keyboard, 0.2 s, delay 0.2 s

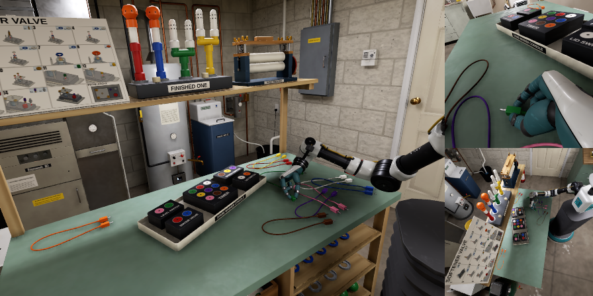R 255 531 903, 3 68 -73, -100 0 -4, 1, tips 15 35 124, 16 59 125, 7 44 63, -10 42 57, -22 41 52. Base. Camera 547, -2 32 95, 100 6 0

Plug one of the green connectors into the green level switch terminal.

> a7 r35 s10 i2 q3 j4 x1
